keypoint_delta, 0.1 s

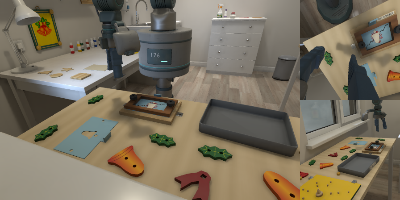R -129 207 611, 0 100 1, 45 1 -89, 67. Base. Camera 340, -2 47 89, 100 3 0

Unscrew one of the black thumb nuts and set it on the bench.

R507513495532499504469499495 B500500500
